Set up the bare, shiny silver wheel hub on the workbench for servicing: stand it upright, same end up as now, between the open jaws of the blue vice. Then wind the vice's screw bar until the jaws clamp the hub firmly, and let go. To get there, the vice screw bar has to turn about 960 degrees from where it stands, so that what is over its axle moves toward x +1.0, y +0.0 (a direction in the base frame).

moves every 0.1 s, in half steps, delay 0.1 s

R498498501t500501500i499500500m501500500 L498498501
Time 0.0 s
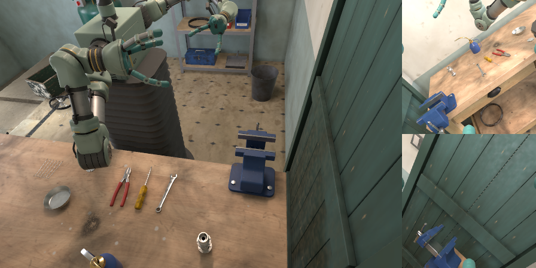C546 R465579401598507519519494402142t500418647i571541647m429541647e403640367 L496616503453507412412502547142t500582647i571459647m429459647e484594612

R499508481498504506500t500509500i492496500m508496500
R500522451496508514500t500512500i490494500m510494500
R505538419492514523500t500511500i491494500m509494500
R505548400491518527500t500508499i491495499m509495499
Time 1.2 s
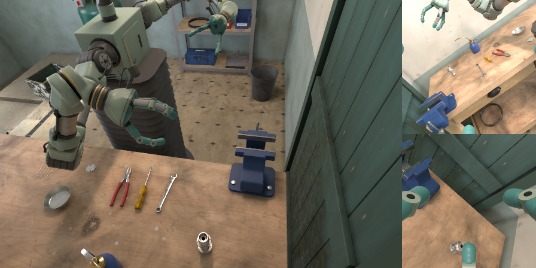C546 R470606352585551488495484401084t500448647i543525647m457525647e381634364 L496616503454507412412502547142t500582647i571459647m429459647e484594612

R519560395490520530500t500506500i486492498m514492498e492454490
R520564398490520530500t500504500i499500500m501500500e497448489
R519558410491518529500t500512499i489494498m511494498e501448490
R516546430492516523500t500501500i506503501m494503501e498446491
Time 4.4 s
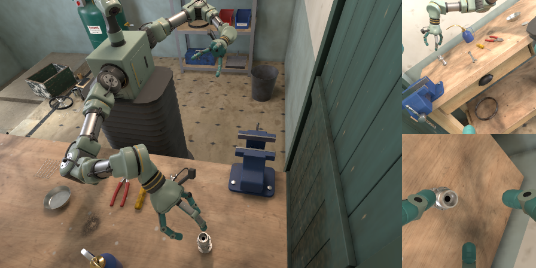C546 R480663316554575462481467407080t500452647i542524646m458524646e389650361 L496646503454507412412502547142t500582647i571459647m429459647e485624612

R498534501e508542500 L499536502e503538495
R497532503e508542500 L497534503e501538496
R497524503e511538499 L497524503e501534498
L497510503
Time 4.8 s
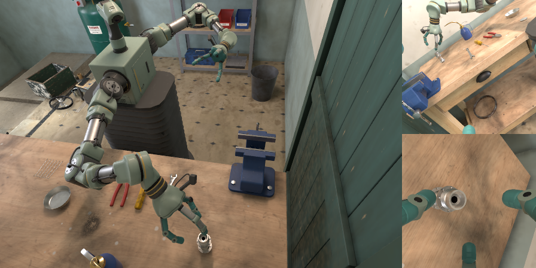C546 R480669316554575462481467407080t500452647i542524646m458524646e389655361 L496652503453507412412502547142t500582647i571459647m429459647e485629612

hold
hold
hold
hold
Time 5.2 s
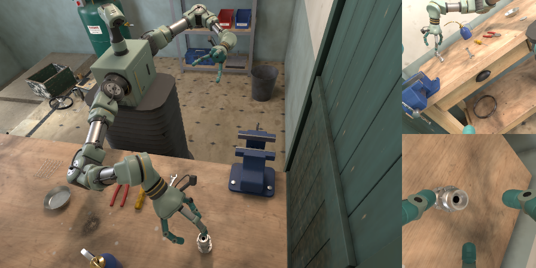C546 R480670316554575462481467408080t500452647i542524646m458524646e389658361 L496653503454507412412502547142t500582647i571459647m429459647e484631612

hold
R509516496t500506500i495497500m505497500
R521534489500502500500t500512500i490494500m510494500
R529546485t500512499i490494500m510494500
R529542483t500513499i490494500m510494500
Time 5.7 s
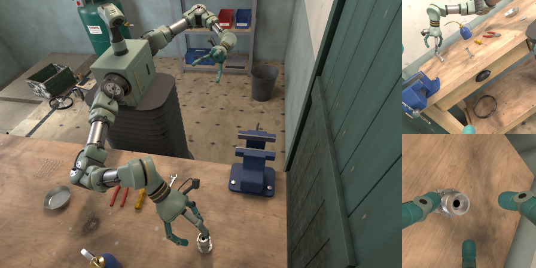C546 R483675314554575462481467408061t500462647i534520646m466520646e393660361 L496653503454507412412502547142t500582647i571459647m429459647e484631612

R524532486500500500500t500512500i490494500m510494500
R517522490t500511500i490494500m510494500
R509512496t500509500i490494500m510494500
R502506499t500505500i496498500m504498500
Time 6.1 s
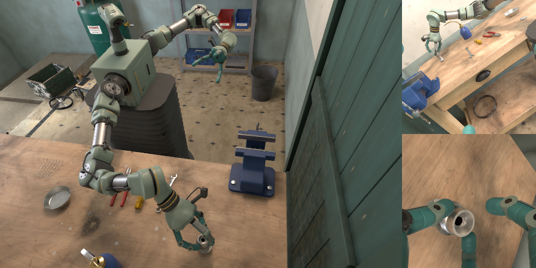C546 R487680312554575462481467407036t500475647i523513647m477514647e397663362 L496653503454507412412502547142t500582647i571459647m429459647e484631612

Rt500499500i496498500m499500500
Rt500504498i496498498m505495497
Rt500508497i491495496m511492495
R499498502t500512495i488493494m515490493
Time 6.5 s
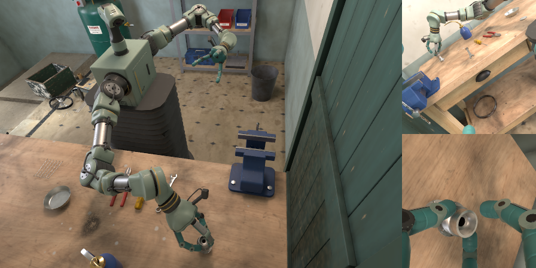C546 R487681312554575462481467407030t500476646i517510645m478514646e397663362 L496653503454507412412502547142t500582647i571459647m429459647e484631612

Rt500511496m513490494
Rt500511496m511488495
hold
Rm510487495
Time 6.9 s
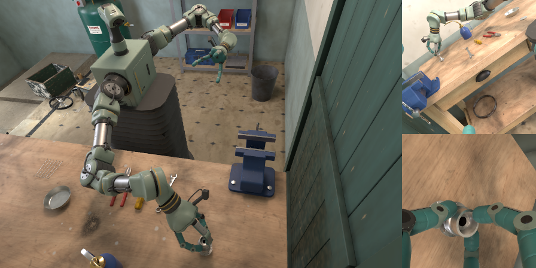C546 R488681312554575462481467407025t500477646i511507642m481515646e397664362 L496653503454507412412502547142t500582647i571459647m429459647e484631612

hold
hold
hold
Rt500512495i497498498m510486494
hold
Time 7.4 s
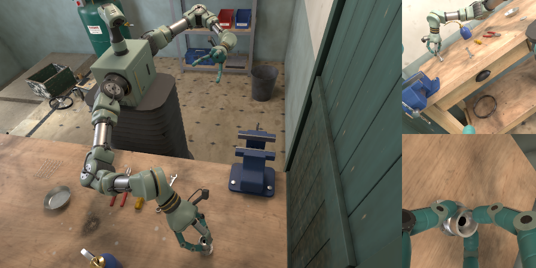C546 R488681312554575462481467407024t500476646i511506642m480514646e397664362 L496653503454507412412502547142t500582647i571459647m429459647e484631612

hold
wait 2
R495492505
Rm509485494
hold
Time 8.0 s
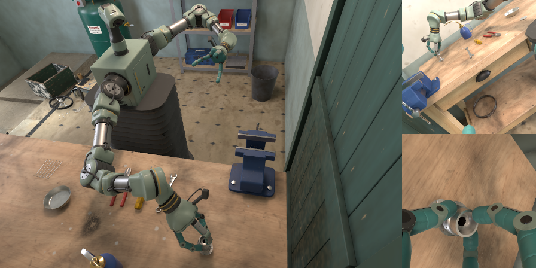C546 R487680312554575462481467408024t500476646i511506642m480514646e397663362 L496653503454507412412502547142t500582647i571459647m429459647e484631612

hold
R499490504 L502500499501500498500
R502468509500498500500 L520514485502496486500
R506440516500494500500 L541530467505492474500
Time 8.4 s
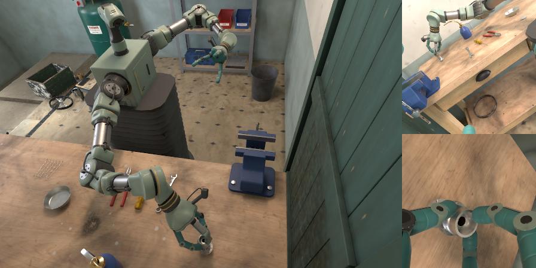C546 R487679312554575462481467407024t500476646i511506642m479513646e397663362 L497654502454509411411504546142t500582647i571459647m429459647e485631611

R516414533500486500500e528458497 L560544453508490463500
R526404550500478500500i498499499e533454498 L570550446509488457500
R536408567500472500500e537450499 L573552440508488454500
R545418580500470500500e545458503 L573554440508486454500
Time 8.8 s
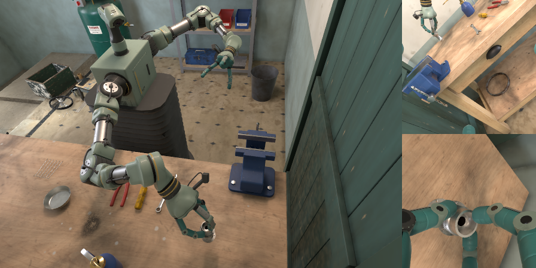C546 R492664320558575469492467406024t500476646i511506642m479513646e402655361 L510663492464523410412524541142t500582647i571459647m429459647e491631601

R552428588500470500500e546460506 L573554440508486453500
R555438593500470500500e549468509 L573554440508486453500
R556446595500470500500 L574556439510486453500
R558454596501468498500 L574556439510486453500
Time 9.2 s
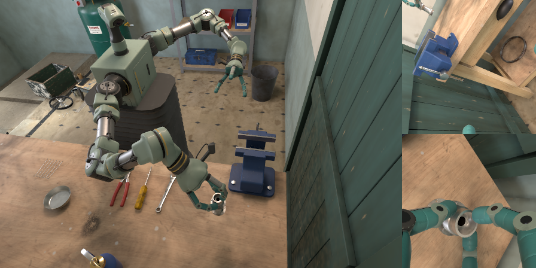C546 R501654334562576479508467406024t500476646i511506642m479513646e407649362 L522673482478535409418544537142t500582647i571459647m429459647e495632593

R559458598501468498500i499499500m509485494 L572556438508486453500
R559464600500470500500e557474519 L571556440508486453500
R558466602500470500500 L571556440508486453500
R560470602500470500500i497498498 L571556440508484453500
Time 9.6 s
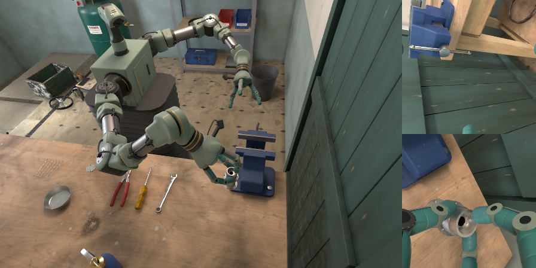C546 R513647354565576492528467410024t500476646i510506642m478513647e419644365 L538685469499544410433566534142t500582647i571459647m429459647e501636578

R560476602501470498500 L570558437508484453500
R562480603501470498500i499500499 L568560437508486454500
R562484603500470500500 L568560437510486455500
R562488603500470500500 L566560436510486453500
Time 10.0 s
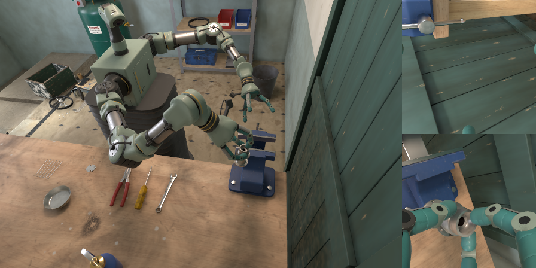C546 R523644370566575504542467415024t500476646i509505641m478513647e427642369 L550695459517547413450580533142t500582647i571459647m429459647e503641568

R560494604500470500500 L564560438508486453500
R557498599501472498500e571504545 L557562438508486454500
R550502587501480498500 L545556446506486460500
R541506573500488500500 L532548455506490469500
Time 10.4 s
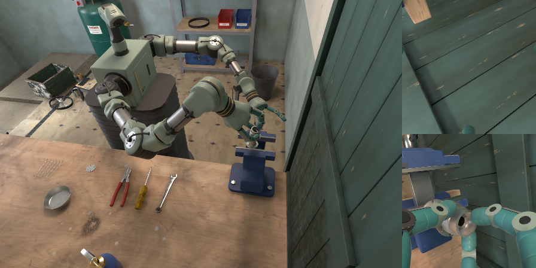C546 R536644390564575516558467425024t500476646i509506641m478513647e442641378 L564708446538543418474590535142t500582647i571459647m429459647e503655548

R523502545 L517528473503492480500
R509498523
hold
Ri499499499m512486493
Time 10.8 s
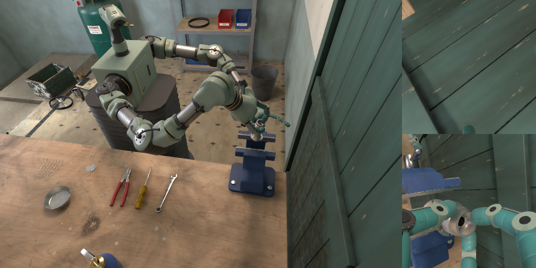C546 R539644396563575518559467426024t500476646i509506641m478513647e445641380 L566712443545541420480591535142t500582647i571459647m429459647e502659543

hold
Ri500500501m511486493
hold
L495494503
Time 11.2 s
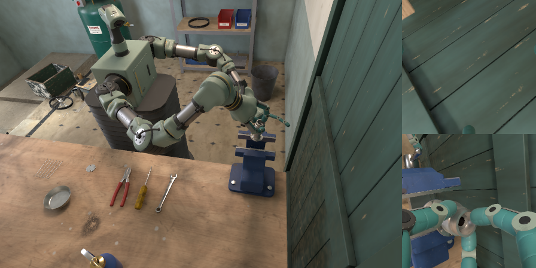C546 R539645396563575518559467426024t500476646i509506642m478513647e445641380 L566712443545541420480591535142t500582647i571459647m429459647e502659543

hold
Ri499499499 L495492505
hold
hold
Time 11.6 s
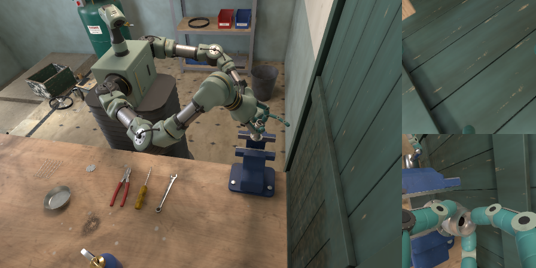C546 R539644396563575518559467426024t500476646i509506642m478513647e445641380 L566712443545541420480591535142t500582647i571459647m429459647e502659543

hold
R495504503496500493500
R491514504493500486500
R486524507490500481500
R483530508492500482500
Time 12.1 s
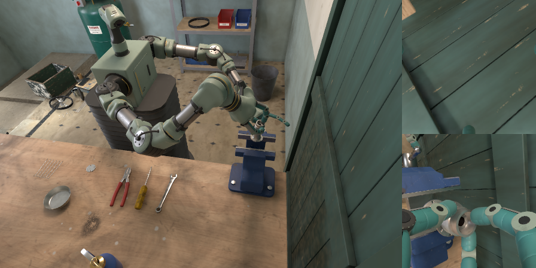C546 R539646396567572516557463427024t500476646i509505641m478513647e442646378 L566712443545541420480591535142t500582647i571459647m429459647e502659543

R487542509495500486500
R494554509
R497558510
R499552510
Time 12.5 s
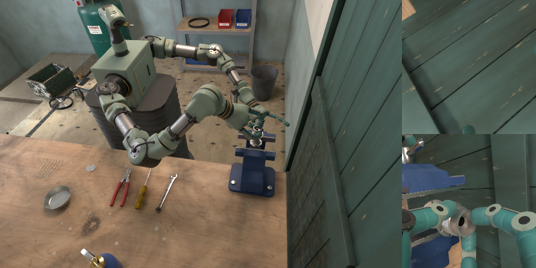C546 R537655397572568514554456428024t500476646i509505641m478513647e438655375 L566711443545541420480591535142t500582647i571459647m429459647e502659543

R499540510
R500530508
R500518508
R500512508m512487493
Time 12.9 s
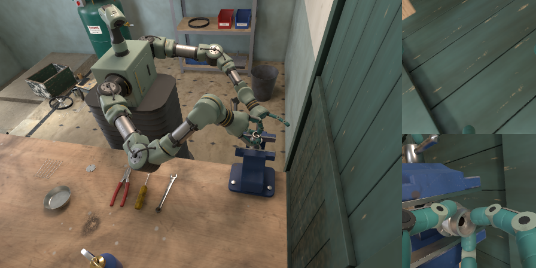C546 R538662398572568514554456428024t500476646i509505641m478513647e437659375 L566712443545541420480591535142t500582647i571459647m429459647e502659543

R498506508
R498504508
R498504506
R498502506e508512508
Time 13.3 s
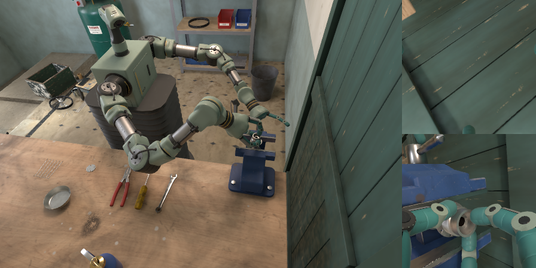C546 R538665398572568514554456428023t500476646i509505641m478513647e436660375 L566712443545541420480591535142t500582647i571459647m429459647e502659543

hold
R498498506
hold
hold
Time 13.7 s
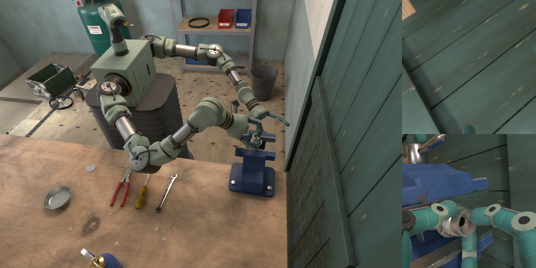C546 R538665399572568514554456428023t500477646i509505641m478513647e437661375 L566712443545541420480591535142t500582647i571459647m429459647e502659543

L498496501
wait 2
Rt500509497m509491496 L497496497
Rt500503499m503496499 L494496492
Rt500499500i501500500m499500500 L493496488
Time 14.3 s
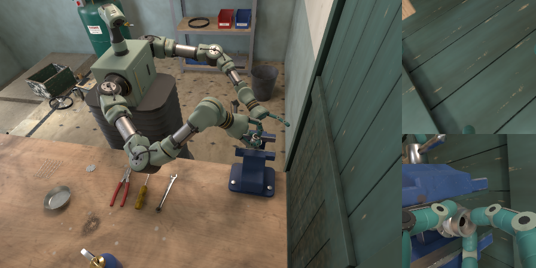C546 R538665399572568514554456428024t500477646i509505641m478514647e437662375 L566712442545541420480591535142t500582647i571459647m429459647e502659542

Rt500497500i502501500m498500500 L493496486
Rt500496500i503502501m497500500 L494496484
R496496501t500496500i504503501m497501500 L494496484
R482480497t500489500i517510503m490505499 L492496483
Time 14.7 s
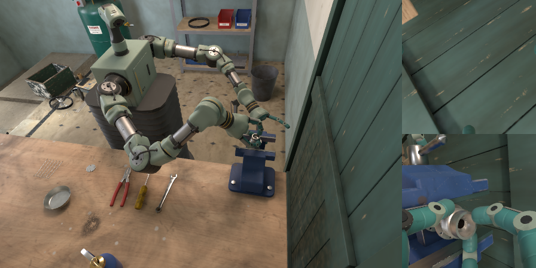C546 R538665399572568514555456428030t500473646i511507642m475516647e437662375 L565712439545541420480591535142t500582647i571459647m429459647e501659539

R468462490t500479500i524514504m485508499 L492496483
R453442467498504499500i521512504m488506500 L492494483
R445434440500508500500t500492500i514507502m494503500 L493494486
R453442411500514500500t500501500i507503501 L491496485
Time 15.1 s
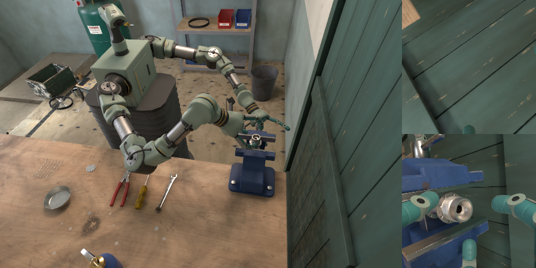C546 R531657393573568512553456428071t500454646i535520647m462522647e432657372 L565712436545541420480591535142t500582647i571459647m429459647e501659536

R466456392500520500500t500502500i503502500 L493496486500502500500
R481472381500524500500 L495496488
R488484377500526500500i501501500e486486492 L497496489
R496492379500526500500e496494499 L494496490
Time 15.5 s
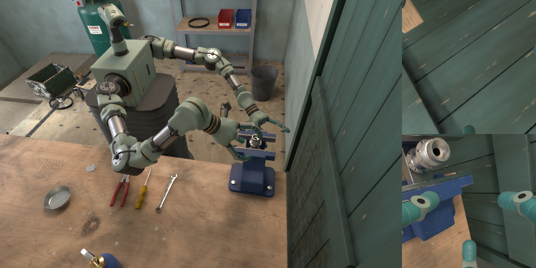C546 R527652372574568502543456421072t500456646i538522647m462522647e425652368 L564712433544541420480591536142t500582647i571459647m429459647e500660533

R498496388498524499500 L494496490
R499496425
R498498467498508499500 L494496498
hold
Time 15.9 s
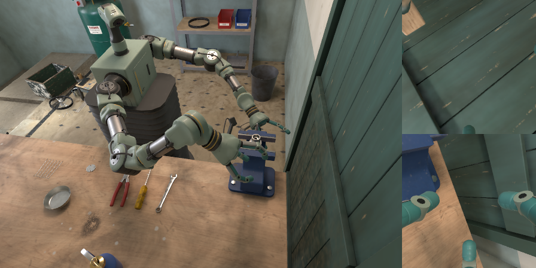C546 R527652356573568495534456417072t500456646i538522647m462522647e425651368 L564712431544541420480591536142t500582647i571459647m429459647e499660532

R499496504
hold
hold
hold
L478504507
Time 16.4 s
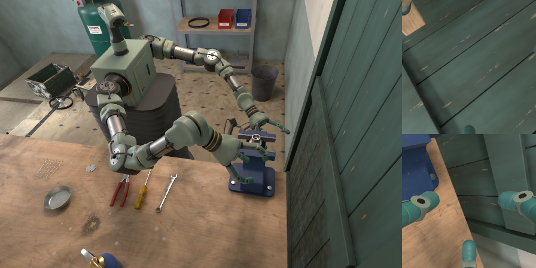C546 R527652356573568494534456417072t500456646i538522647m462522647e425651368 L563712431544541420480591536142t500582647i571459647m429459647e499660532

L458510512500498500500
L440510516
L431502517
L417488516e510454519
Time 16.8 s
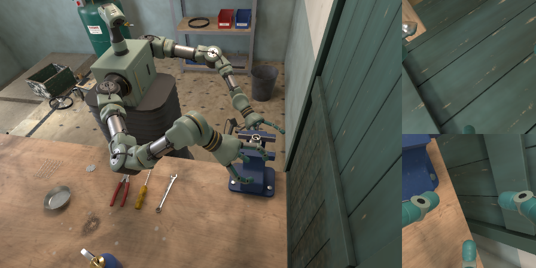C546 R527652356573568494534456417072t500456646i538522647m462522647e425651368 L556713433546541421480591535142t500582647i563459649m429459647e501655536

L412468514i510499497e508436517
L418442512i514498495e504420509
L434422508i518496494
L461406500i521494492
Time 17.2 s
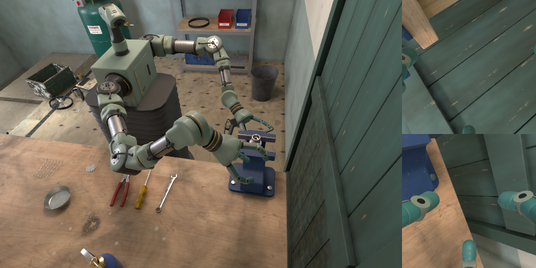C546 R527652356573568494534456417072t500456646i538522647m462522647e425651368 L544706436546541421479591535139t500582647i558466651m429459647e502641540

L485400494i523490490
L516402488i523486489
L540408481i522485489
L567426480i514487491
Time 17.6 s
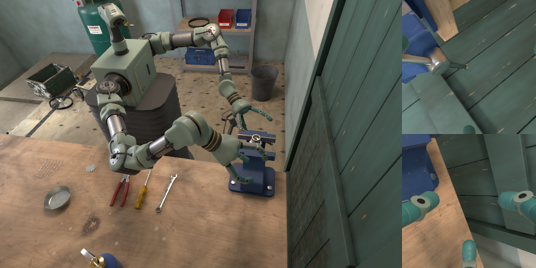C546 R526652356574567494533456417072t500456646i538522647m462522647e425651368 L545690435545541421481591536142t500582647i578464645m429459647e500629540

L582450478i508490494
R499496504 L590482480i501492497
L589510482i495495501
L581538484i490498504
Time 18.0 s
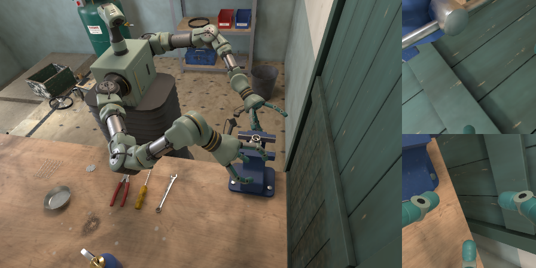C546 R526652356574567494534456417072t500456646i538522647m462522647e425651368 L558685431544541420481591536142t500582647i589455637m429459647e500630535

L568562486i486500507
L545584493i483503509
L521596499i481507511
L492600508i480510511
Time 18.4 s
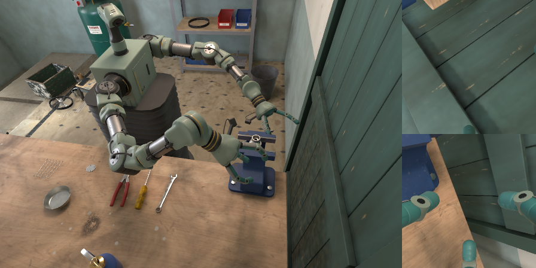C546 R526652356574568494534456417072t500456646i538522647m462522647e425650368 L569695428544541420480591535142t500582647i581445638m429459647e499647526

L466596512i482515511
R499496504 L441582520i486518509
L420564521i490519507
L406536521i496516504e517496554
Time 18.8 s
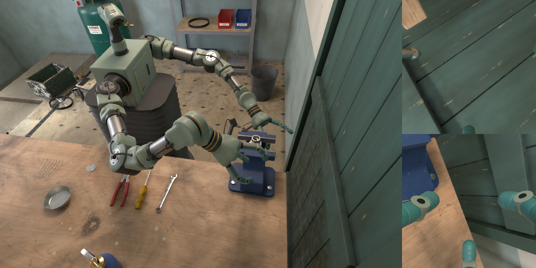C546 R527652356573568494534456417072t500456646i538522647m462522647e425651368 L563712430545541421479591535142t500582647i559455649m429459647e499660531

L396508519i503512501e517472548
R496496501 L397476517i510507499e515446539
L405452515i515501497e511432530
Re507502504 L423428511i520498496e506418518
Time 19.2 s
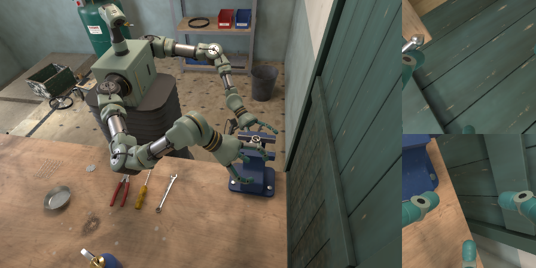C546 R527652356573568494534456417072t500456646i538522647m462522647e425651368 L547711434546541421479591535134t500582647i552471652m429459647e502652540

L443412506i523492494e500412506
L471402499i525487492e494408498
L498398493i526481489
L526404486i525477488
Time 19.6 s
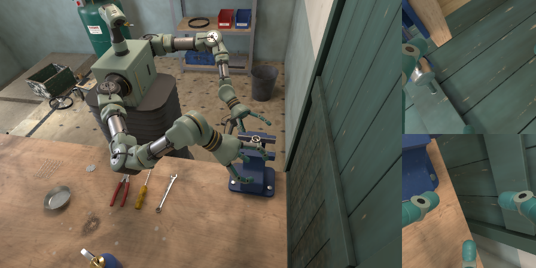C546 R527652356573568494534456417072t500456646i538522647m462522647e425651368 L542696435545541421480591536139t500582647i564478651m429459647e502636541

L549416480i523474487
L570436477i517475487
L584464478i507483492
R499498504 L589496482i501489496
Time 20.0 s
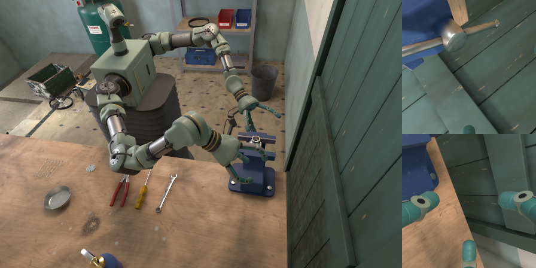C546 R526652356574567494533456417072t500456646i538522647m462522647e425651368 L553685430544541420481591536142t500582647i588453637m429459647e500630536

R499496504 L586524485i495496501
L576550487i489500506
L558572490i485505509
L534588496i482508511
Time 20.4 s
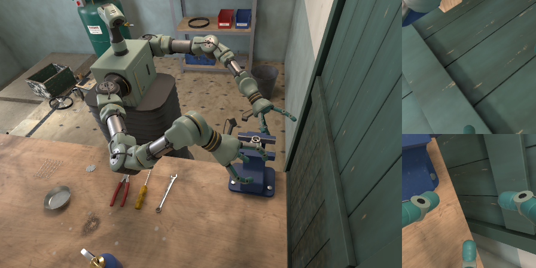C546 R526652356574567494534456417072t500456646i538522647m462522647e425651368 L567692427544541420480591535142t500582647i587445635m429459647e498645526

L510598503i479511513
R499496504 L481598510i479513513
L455592515i481517512
L430574521i485519509
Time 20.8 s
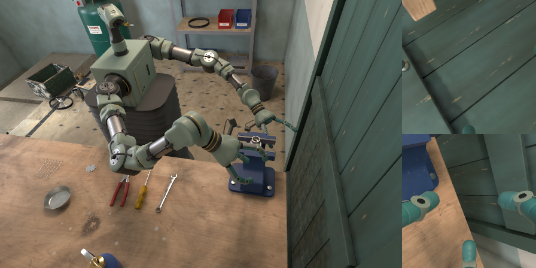C546 R527652356574568494534456417072t500456646i538522647m462522647e425651368 L567708427545541420478591535142t500582647i568447644m429459647e497658525

L413552523i490518507
R497496503 L402520520i498515503
L396494519i506510501e517478554
L403464516i512505498e515450539
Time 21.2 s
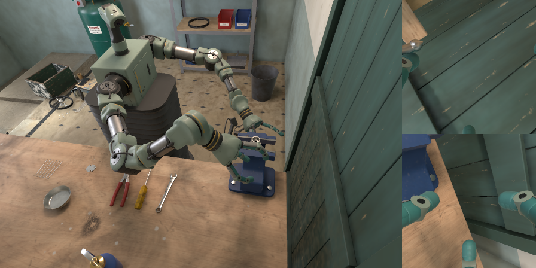C546 R527652356573568494534456417072t500456646i538522647m462522647e425651368 L555714431546541421479591535136t500582647i551463652m429459647e500661535

R498496501 L414440515i518501496
L433418510i523498494
L455406505i525491492
R497498503 L485398496i528487490
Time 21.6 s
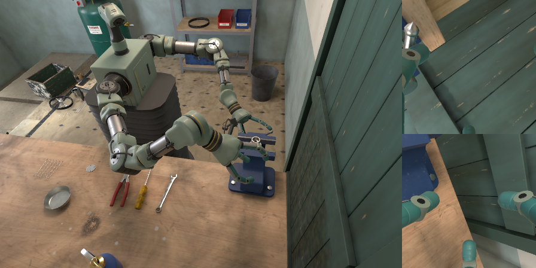C546 R527652356573568494534456417072t500456646i538522647m462522647e425650368 L542705434546541421480591536134t500582647i555477652m429459647e503650542

L509396488i527480489
L536408480i526474488
L557424471i524469487
L578448469i518470487
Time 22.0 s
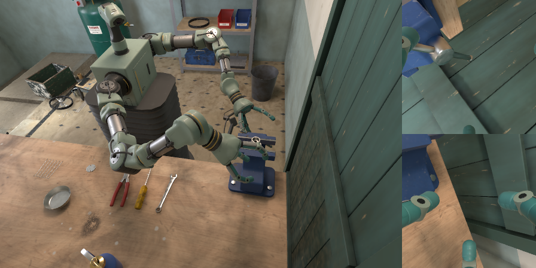C546 R527652356574567494533456417072t500456646i538522647m462522647e425651368 L547688431544541420481591536142t500582647i583468644m429459647e501634539

L588474477i507479491
R500496506 L587508483i500489496
L579534489i494496502
L558552492i488500506
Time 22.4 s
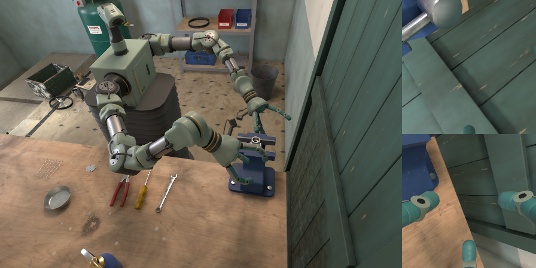C546 R527652356574568494534456417072t500456646i538522647m462522647e425650368 L562688426544541420481591536142t500582647i592446633m429459647e499638529

R498496501 L538558495i484505510
L521556499i481509512
L510546503i479511513
R499496504 L500530506i481515512
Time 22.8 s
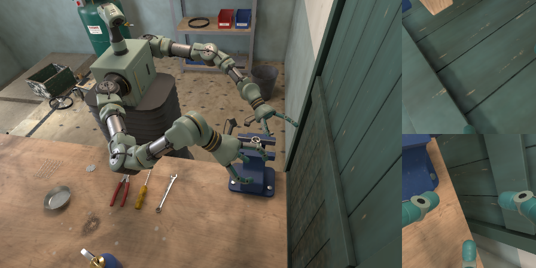C546 R527652356574568494534456417072t500456646i538522647m462522647e425650368 L568697425544541420479591535142t500582647i579446639m429459647e497649522

L498516508i483516511
Li485516508
Li486516508
Li486517507
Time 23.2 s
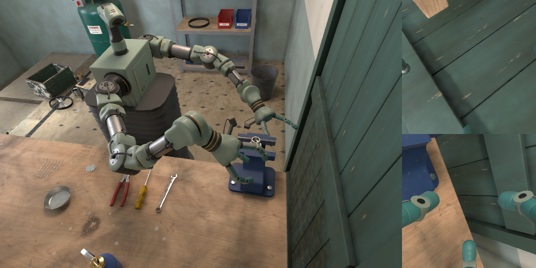C546 R526651356574567494534456417072t500456646i538522647m462522647e425650368 L568698425544540420479591535142t500582647i572451644m429459647e497650522

Li487518507
L501512511i487519507
L503518511i485517507
L501522511i485518507
